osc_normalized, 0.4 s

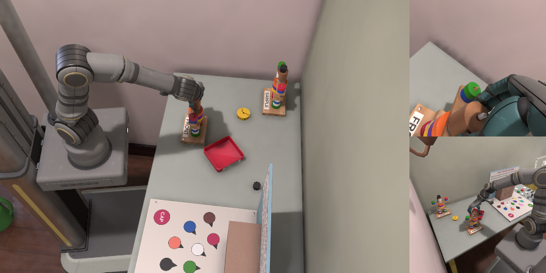R 428 132 937, -2 2 -100, 45 89 1, 34, tips 12 15 105, 18 62 105, 3 61 105. Base. Camera 399 -717 1961, 4 56 -83, 100 -8 -1

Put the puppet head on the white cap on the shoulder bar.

[0.000, 0.000, 0.000, 0.000, 0.000, 0.000, -0.19, -0.002, -0.057, 0.001, 0.001, 0.060, 0.001, -0.001, 0.063, 0.001, 0.000, 0.000, 0.000]
